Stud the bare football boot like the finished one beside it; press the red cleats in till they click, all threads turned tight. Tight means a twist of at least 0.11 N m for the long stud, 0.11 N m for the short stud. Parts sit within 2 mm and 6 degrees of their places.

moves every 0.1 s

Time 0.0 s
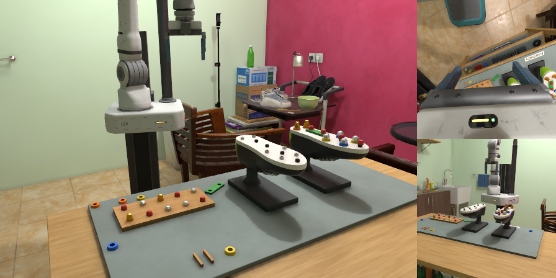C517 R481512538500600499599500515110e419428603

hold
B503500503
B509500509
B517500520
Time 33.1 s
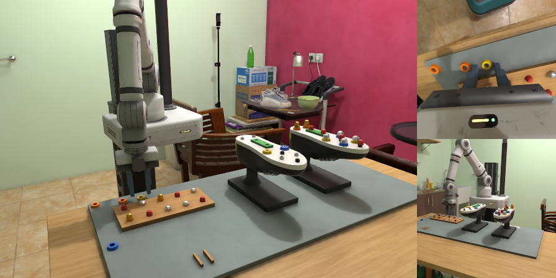C517 R452600453500600500595500531034e447454488

R499512500
R500507500
R500505500
hold
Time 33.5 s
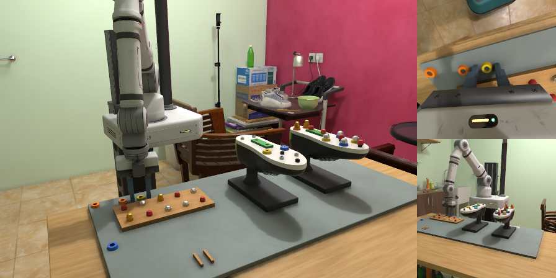C517 R452603453500600500595500531034e447457485

hold
hold
R500500500500500500466
hold
hold
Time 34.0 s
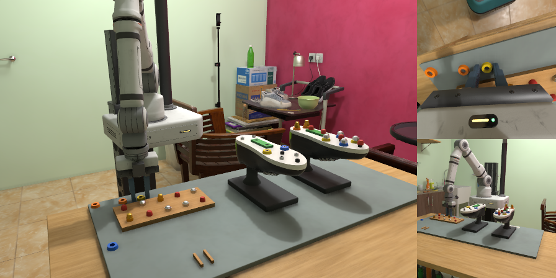C517 R451603453500600500595500531024e447457485

hold
hold
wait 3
R500494500
R503487500
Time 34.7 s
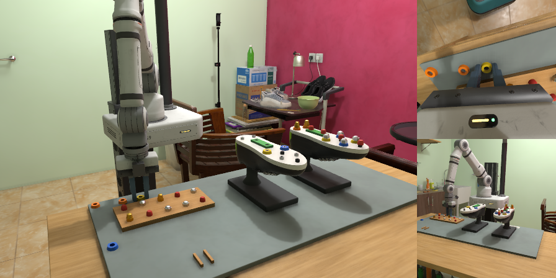C517 R452602452500600500595500531023e447456485

R513480498500499500500
R524476496500498500500
R536474494500497500500
R545473492500496500500
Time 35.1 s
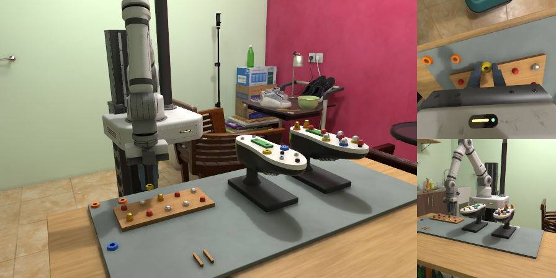C517 R461592451500600500594500534023e452451493

R549472491500495500500
R549473491501495500500
R548473491501495499500
R548473492500496499500
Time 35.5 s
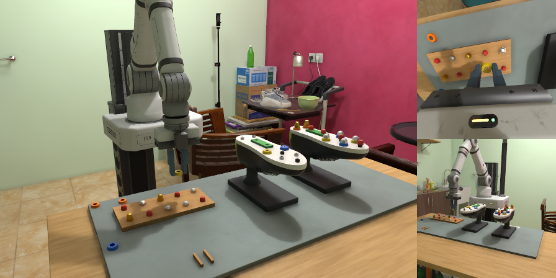C517 R483580448500600500591500541023e461447500

R548473492500496499500
R548473491500495500500
R548473491500495500500
R549473491500495499500
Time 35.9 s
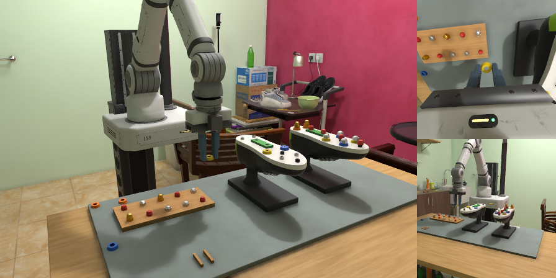C517 R504568445499600500588500547023e469447504

R549474491500495499500
R549476491500496500500
R551481491500496500500
R553486491500495499500
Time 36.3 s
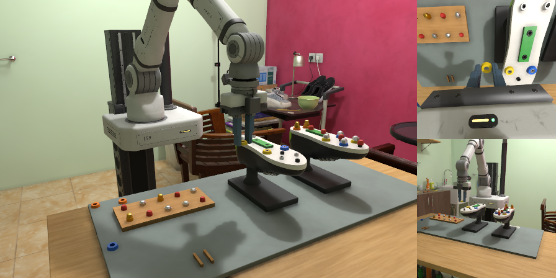C517 R526558441499600500585500553023e478451504

R554495490500495499500
R553503490500495500500
R547508492500495500500
R538510493500496499500
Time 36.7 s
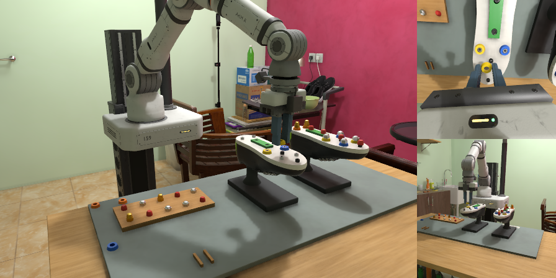C517 R549558438499600501581500559023e490462500

R526509495499497499500
R515508497499498499500
R507505499
R501503500500499500500
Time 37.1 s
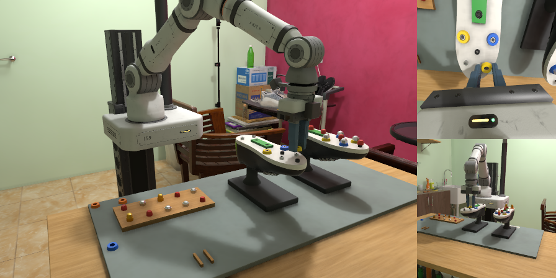C517 R557562437500600500579500561023e495468498

hold
hold
R500499500
hold
